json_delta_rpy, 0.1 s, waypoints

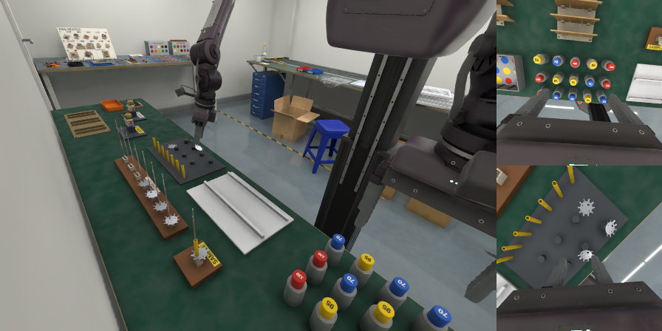R 307 -437 58, 17 -12 -98, -68 -73 -3, 44. L 406 238 216, 0 0 -100, 0 -100 0, 110. Base. Camera 673 229 430, -57 -61 -54, -75 65 6

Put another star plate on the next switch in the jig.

{"right": {"position": {"x": -8.9, "y": -5.0, "z": -3.0}, "rotation": {"roll": 0.2, "pitch": 1.0, "yaw": -2.0}}, "left": {"position": {"x": 0.6, "y": 0.9, "z": -0.5}}, "base": {"forward": 0.2, "left": 0.6, "turn_left": 0.0}}
